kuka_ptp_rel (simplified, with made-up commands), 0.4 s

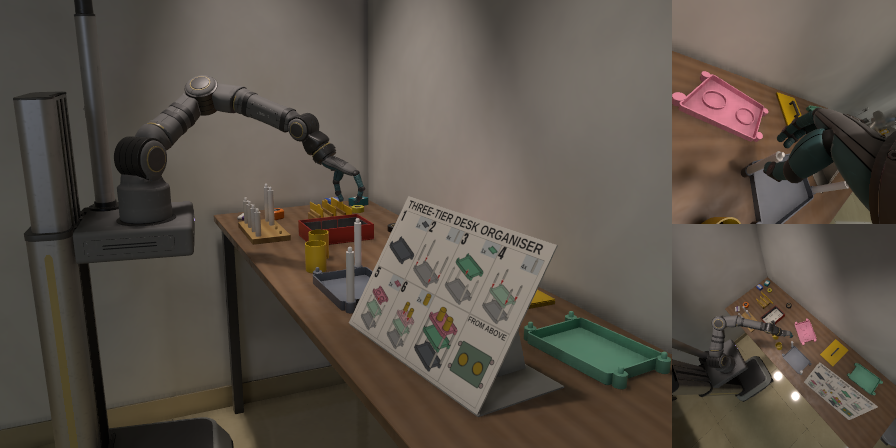R joints -50 56 -76 101 64 32 -8, 578 -83 197, 7 -1 -100, 79 -61 6, 32, tips 13 17 104, 17 62 105, 3 62 105. Torso joints 572. Base. Camera 217 -1719 580, 19 95 -26, 98 -20 -2

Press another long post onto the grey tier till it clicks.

PTP_REL {A1 -15.20, A2 -19.39, A3 5.73, A4 15.69, A5 11.28, A6 -25.16, A7 -18.30}
GRIP(32.6)
SET_torso({t1 1.0})
